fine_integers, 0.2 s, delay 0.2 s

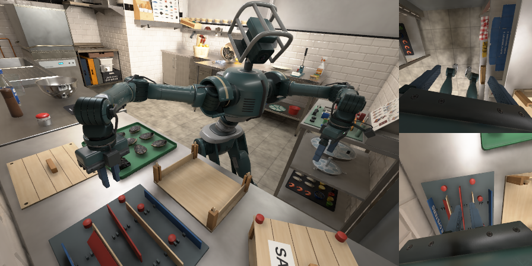R 211 -690 156, 1 0 -100, -33 94 0, 20. L 463 36 153, 0 0 -100, 0 -100 0, 110. Base. Camera 636 -716 543, -69 52 -51, 56 82 8
21071,-68956,15609,-5316,30904,-6,1969,46297,3612,15283,31414,15,7,11000,0,0,0

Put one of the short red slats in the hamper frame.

21835,-70848,9457,-3148,31200,-13,2269,46293,3598,15304,31415,17,0,11000,12,-2,3
